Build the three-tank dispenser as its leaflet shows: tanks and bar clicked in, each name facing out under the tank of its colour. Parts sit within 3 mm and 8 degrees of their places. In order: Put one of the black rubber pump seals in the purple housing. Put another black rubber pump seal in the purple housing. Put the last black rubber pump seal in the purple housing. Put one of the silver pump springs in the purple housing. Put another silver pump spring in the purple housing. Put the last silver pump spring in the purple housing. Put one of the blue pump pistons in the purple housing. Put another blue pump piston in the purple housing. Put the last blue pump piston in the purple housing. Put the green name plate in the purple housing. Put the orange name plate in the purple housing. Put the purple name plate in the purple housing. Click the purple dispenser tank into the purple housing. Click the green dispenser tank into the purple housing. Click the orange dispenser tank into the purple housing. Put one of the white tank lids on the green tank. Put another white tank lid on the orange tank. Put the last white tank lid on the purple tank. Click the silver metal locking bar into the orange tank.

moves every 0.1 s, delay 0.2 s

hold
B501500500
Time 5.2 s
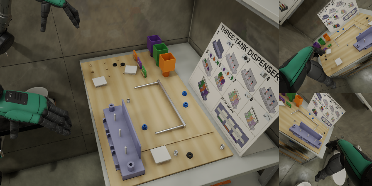C542 R441611342500600500596500529096t515488623i521606624m504606625r487607622l472604602e429611265 L430603449500600500404500472096t515512623i521394624m504394625r487393622l472396602e361622462

B503499500
R500500500 L500500500 B506499500
B505499500
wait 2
B501500500
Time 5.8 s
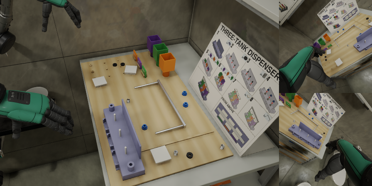C542 R443611342500600500596500529096t515488623i521606624m504606625r487607622l472604602e431611265 L432603449500600500404500472096t515512623i521394624m504394625r487393622l472396602e363622463

hold
B502500500
hold
B503500501
hold
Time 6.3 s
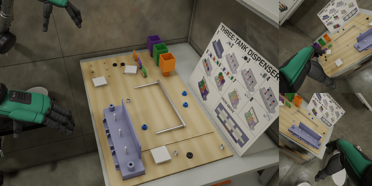C542 R443611342500600500596500529096t515488623i521606624m504606625r487607622l472604602e431611265 L432603449500600500404499472096t515512623i521394624m504394625r487393622l472396602e363622463

B503499500
B503499500
B504499500
B504500500
B504499500
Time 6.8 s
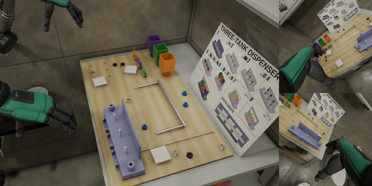C542 R444611342500600500596500529096t515488623i521606624m504606625r487607622l472604602e433611265 L433603449500600500404500472096t515512623i521394624m504394625r487393622l472396602e365622463

B505499501
B505499500
L500499499 B505500500
B505499500
B505499501
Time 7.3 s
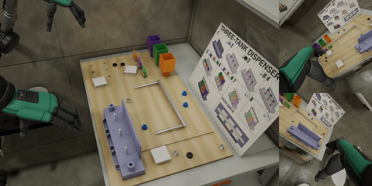C542 R447611343500600500596500529096t515488623i521606624m504606625r487607622l472604602e435611266 L436603450500600500404500472096t515512623i521394624m504394625r487393622l472396602e367622463

B506499500
B506500500
B506499500
B500500500
hold
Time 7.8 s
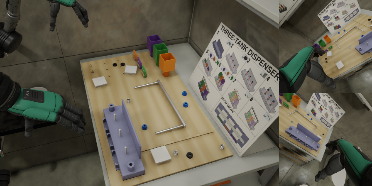C542 R449611343500600500596500529096t515488623i521606624m504606625r487607622l472604602e438611266 L438603450500600500404500472096t515512623i521394624m504394625r487393622l472396602e369622464

hold
hold
hold
hold
hold
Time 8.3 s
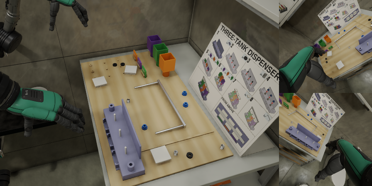C542 R449611343500600500596500529096t515488623i521606624m504606625r487607622l472604602e438611266 L438603450500600500404500472096t515512623i521394624m504394625r487393622l472396602e369622464

hold
hold
hold
hold
hold
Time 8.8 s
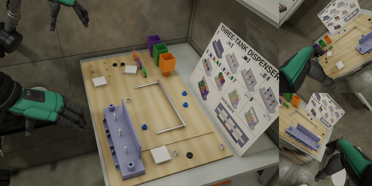C542 R449611343500600500596500529096t515488623i521606624m504606625r487607622l472604602e438611266 L438603450500600500404500472096t515512623i521394624m504394625r487393622l472396602e369622464

hold
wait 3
B499500500
B497500500
B495501500
B495501500
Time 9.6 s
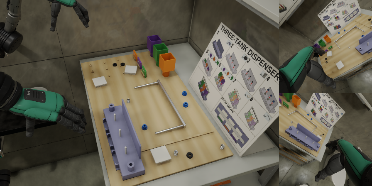C542 R449611343500600500596500529096t515488623i521606624m504606625r487607622l472604602e438611266 L438603450500600500404499472096t515512623i521394624m504394625r487393622l472396602e369622464

B500500500
Lm500502500
Li498500500m500519499r500511501l500502501
Li496500500m500544485r500542494l502524507
Li495500500m501555462r502564467l506554496
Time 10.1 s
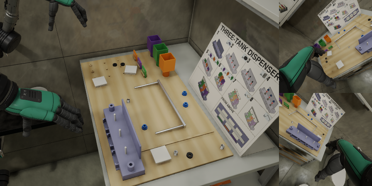C542 R448611343500600500596500529096t515488623i521606624m504606625r487607622l472604602e437611266 L437603450500600500404500472096t515512623i521394624m504395625r487393622l472396602e368622463

Lm502542456r503552448l507562468
Li498500500m502519468r502525456l504538454
Lm501504487l502512462
Lm501501494r500500495l500500484
Li500501500m500500495r500499495l501500494
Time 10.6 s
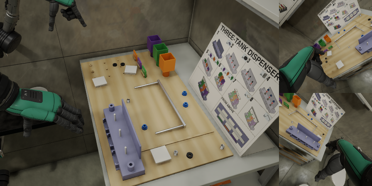C542 R448611343500600500596500529096t515488623i521606624m504606625r487607622l472604602e437611266 L437603450500600500404500472071t515512623i516396624m506456580r490461572l478462570e368622463

R491497497e497496495 L501504503500497500500t500494501i500506501
R480493494e492487492 L505510508500492500500t500489501i500511501m500500498e490501504
R466489490e486479487 L509518513500487500500t500488501i500515498e486500505
R456487487e482475485 L511523517500483500500t500489499i499514492e485500505
R459495488e482479483 L512527519500482500500t500489494i500513485e491504504
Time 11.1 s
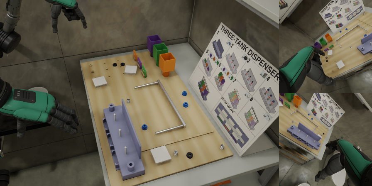C542 R444610341500600500596500529096t515488623i521606624m504606625r487607622l472604602e436609265 L439606452499600499406499466059t515504624i516404625m506456574r490460567l479461559e367622464

R473508491e485489482 L513528520501481500500t500487485i501511485
R488514496e491497487 L514528520501481500500t500489484i501510491
R497509498 L515529520500480500500t501491488i501509497
L514528520500480499500t501490494i500503499
L513528520501480499500t500497498i500503499
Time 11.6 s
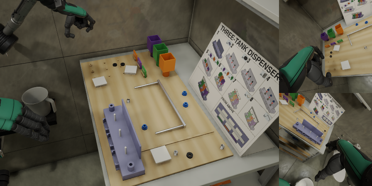C542 R430611337501600500596499529096t515488623i521606624m504606625r487607622l472604602e428602257 L445619462499600500422499438030t516485610i516425608m506456574r490460566l479461559e364624466

L512527520501481500500t500496500
L513527519500481500500t500498500i500502500
R500500500 L514528519500481500500t501499500i500500501
L514528519501481500500t501496498i501506498m500500499r500500498e510503496
L514528520501481500500t500499500i500501500m500500501r500500499e512503495
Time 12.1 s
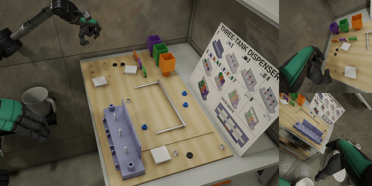C542 R430611337500600500596500529096t515488623i521606624m504606625r487607622l472604602e428602257 L452633472500600499447499415020t516478607i517429607m506456574r490460566l479461559e367629465

L513527520501480500500t500495499i501505498m500500499r500500499l500500499
L513529519500480500500t500501501i500497501m500500501r500500501l500500501
L513528519500481500500l500500501
L513528519500481500500i499497501
L513528519501481500500
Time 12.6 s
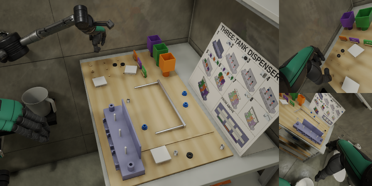C542 R430611337500600500596500529096t515488623i521606624m504606625r487607622l472604602e428602257 L459648482499600499478499402016t517475606i517432607m506456574r490460566l479461559e374631462

L514528519501481500500
L514528520501481500500
L514530519501481500500
L513532518501482500500
L510532514501486500500
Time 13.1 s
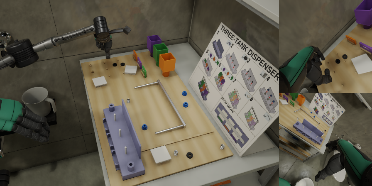C542 R430611337500600500596500529096t515488623i521606624m504606625r487607622l472604602e428602257 L466662492499600499511499401019t517477606i517430607m506456575r490460566l479461560e385634454

L505529508501491500500
L502520503
L500509501
L501501500500500499500
L500499500
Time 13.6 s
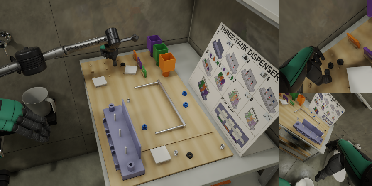C542 R430611337500600500596500529096t515488623i521606624m504606625r487607622l472604602e428602257 L469675497499600500529500404019t517477606i517430607m506456575r490460566l479461560e396635444

hold
L500500500
L502504499
L503507499500500499500
L503509499
L501509500
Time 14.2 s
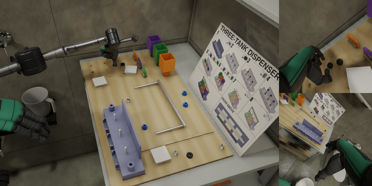C542 R430611337500600500596500529096t515488623i521606624m504606625r487607622l472604602e428602257 L469676497499600500529500404019t517477606i517430607m506456575r490460566l479461560e397636443

L500510500
L499509500
hold
L500501500
hold
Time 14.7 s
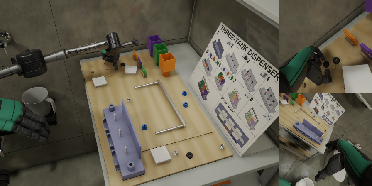C542 R430611337500600500596500529096t515488623i521606624m504606625r487607622l472604602e428602257 L470681497500600500529500404019t517477606i517430607m506456575r490460566l479461560e397638443

hold
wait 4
Lt500497500i500503500
Lt500495500i500505500
hold
Li501505500
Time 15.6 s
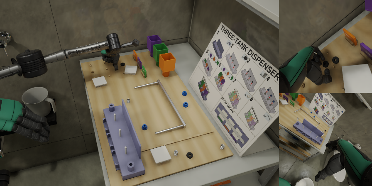C542 R430611337500600500596500529096t515488623i521606624m504606625r487607622l472604602e428602257 L470681497500600500529500404017t517476607i517431607m506456575r490460566l479461560e397638443

Lt501498500i501505500
Li501505500
Lt500498500i500505500
Lt500499500i499500500
Lt500499499i500502499m500500499r500500499l500500499
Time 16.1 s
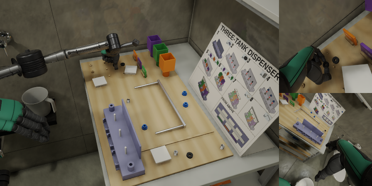C542 R430611337500600500596500529096t515488623i521606624m504606625r487607622l472604602e428602257 L470681497500600500529500404009t518471607i518438608m506456575r490460566l479461560e397638443

Lt500497498i501503498m500500497r500500497l501500497
hold
Lt500496499i501505499m500500497r500500497l501499497
Lt500497499i501505498m500500497r500500497l501500497
Lm500500497r500500497
Lm500500497r500500497l500500498
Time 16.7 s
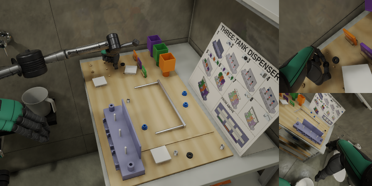C542 R430611337500600500596500529096t515488623i521606624m504606625r487607622l472604602e428602257 L470681497500600500529500404007t518470607i518439608m506456571r490460563l479461556e397638443

L500500500
L500498500m500500497r500499498l500499498
L499494500
L500485496
L501474490m500499498r500499499l500499499
L503471475
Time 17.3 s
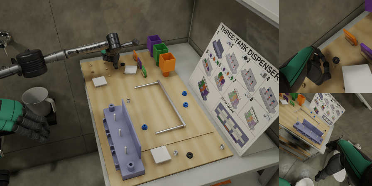C542 R430611337500600500596500529096t515488623i521606624m504606625r487607622l472604602e428602257 L470680497500600500529500404007t518470607i519439608m507456566r490460559l479460553e397638443

L504476459500501500500
L506482448r499499499
L506485445500501500500
L507485444e505496493
L507484442499502500500e505481494
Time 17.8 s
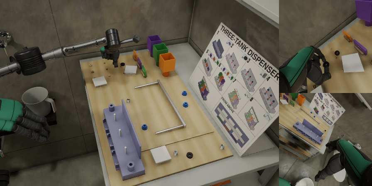C542 R430611337500600500596500529096t515488623i521606624m504606625r487607622l472604602e428602257 L472669482501600500528500404007t518470607i519439608m506455564r490459558l478459552e395636445

L507483442e506467492
L506484443e508464487
L506485444499501501500e508466482
L506485443499502501500e511469477
L506485443e511472473
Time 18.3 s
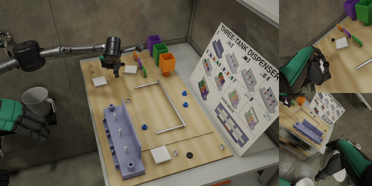C542 R430611337500600500596500529096t515488623i521606624m504606625r487607622l472604602e428602257 L475662454501600500526500404007t518470607i519439608m506455564r490458558l478459552e398627441

L506484443500501500500e512476469
L506484443500501500500e512478465
L506484443499502500500e511478462
L506485444e510482459
L506486444e510486455
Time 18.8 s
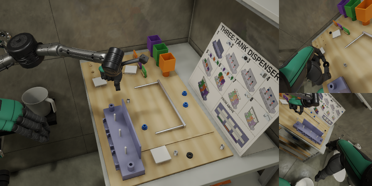C542 R430611337500600500596500529096t515488623i521606624m504606625r487607622l472604602e428602257 L478654426500600500524500403007t518470607i519439608m506455564r490458558l478459552e404614428

Re500500501 L506487444500501500500e508489451
L506488445500502500500e506493448
L505497449e506502451
L505508454e505510456
L504521465500501500500e505518471
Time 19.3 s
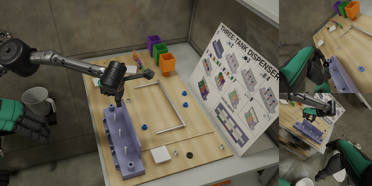C542 R430611337500600500596500529096t515488623i521606624m504606625r487607622l472604602e428602257 L481648399500600500522500403007t518470607i519439608m506455564r490458558l478459552e408607404

L503531477e506521487
L502532488e505519500
L501529495e504516506
L500519499e502512508
hold
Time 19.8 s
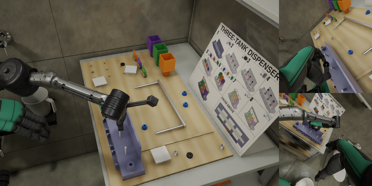C542 R430611337500600500596500529096t515488623i521606624m504606625r487607622l472604602e428602257 L483658383500600500521500402007t518470607i519439608m506455564r490458558l478459552e411615392

hold
L499500500
hold
L500501500
L499502501499500499500
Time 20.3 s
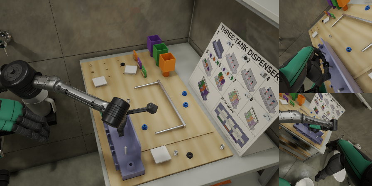C542 R429611337500600500596500529096t515488623i521606624m504606625r487607622l472604602e428602257 L483663382500600500521500402007t518470607i519439608m506455564r490458558l478459552e412618393

L497504501499500497500
L497504501e501502514
L498504500e501505507
L500505500499500500500
L500505500
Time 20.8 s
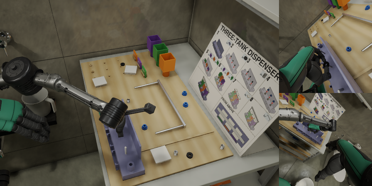C542 R430611337500600500596500529096t515488623i521606624m504606625r487607622l472604602e428602257 L483664383503600499521499402007t518470607i519439608m506455564r490458558l478459552e412618398

L500505500
L499506500
L500506500
L500506500
L500505500
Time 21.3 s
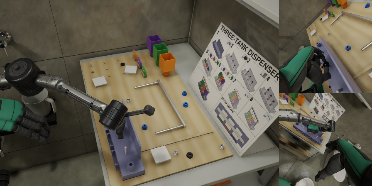C542 R430611337500600500596500529096t515488623i521606624m504606625r487607622l472604602e428602257 L483667383503600498521498402007t518470607i519439608m506455564r490458558l478459552e412619399

L500505500
L500505500
L500506500
L500506500
L500506500
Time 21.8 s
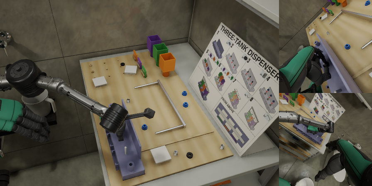C542 R430611337500600500596500529096t515488623i521606624m504606625r487607622l472604602e428602257 L483670383503600498521498402007t518470607i519439608m506455564r490458558l478459552e412621399

L500505500
L500506500
L500505500
L500505500
L500503500
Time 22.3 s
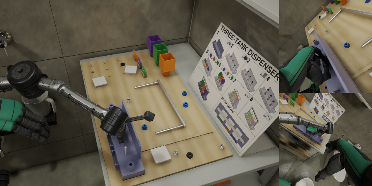C542 R430611337500600500596500529096t515488623i521606624m504606625r487607622l472604602e428602257 L483673383503600498521498402007t518469607i519439608m506455564r490458558l478459552e413622399

hold
hold
Lt500498499i500504498
Lt500499500i500501500
Lt500501500i500499500
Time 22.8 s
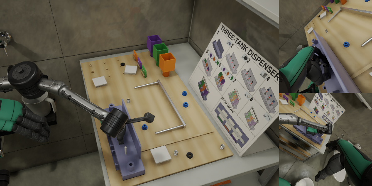C542 R430611337500600500596500529096t515488623i521606624m504606625r487607622l472604602e428602257 L483674383503600498521498402007t518469607i519439608m506455564r490458558l478459552e413623399

Lt500502500i500498500
Lt500503500i500498500
Lt500503500i500497500
L499500500t500504500i500497500
Lt500501500i500497500m500500501
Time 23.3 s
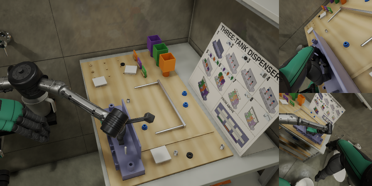C542 R430611337500600500596500529096t515488623i521606624m504606625r487607622l472604602e428602257 L483674383503600498521498402011t518472607i518437608m506455564r490458558l478459552e413623399

Li500497500
hold
L500498500
L500493500
L500486500i499500500m500501502r500500502l500500502
L500474501m500501505r501502503
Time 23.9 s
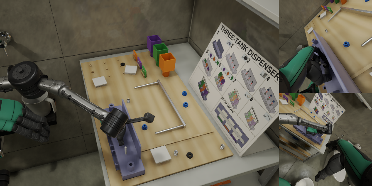C542 R430611337500600500596500529096t515488623i521606624m504606625r487607622l472604602e428602257 L483674383503600498521498402015t518474607i518433608m506455565r490458558l478459552e413623400

L499462503500501500500m500500506r500501506l500502505
L499453512501504500500m500500506
L499452523501508500500r500500504l500500503e490469518
L499461537500513500500m500500503l501500502e488470535
L499475547500517500500r500500502e484478549
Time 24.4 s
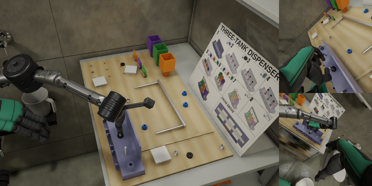C542 R430611337500600500596500529096t515488623i521606624m504606625r487607622l472604602e428602257 L483658385503600499517498402014t518474607i517433608m506456572r490460563l478461557e411617400

L499490554500520500500e482488557
L499500556501520500500l500500501e479494556
L498508556501520500500l500500501e476499554
L499509556501520500500e476503549
L499511556500520500500e473505546
